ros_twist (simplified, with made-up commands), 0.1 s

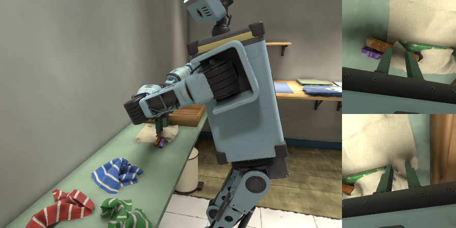R 388 -283 23, 0 11 -99, 0 -99 -11, 27. L 367 -118 59, 0 1 -100, -1 -100 -1, 30. Base. Camera -40 988 548, 28 -90 -32, -96 -28 -3

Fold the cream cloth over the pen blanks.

right_twist: {linear: {x: 0.006, y: 0.001, z: -0.012}, angular: {x: 0.00, y: 0.00, z: 0.00}}
right_gripper: {position: 0.027}
left_twist: {linear: {x: 0.002, y: 0.000, z: -0.009}, angular: {x: 0.00, y: 0.00, z: 0.00}}
left_gripper: {position: 0.030}
cmd_vel: {linear: {x: 0.000, y: 0.000}, angular: {z: 0.00}}
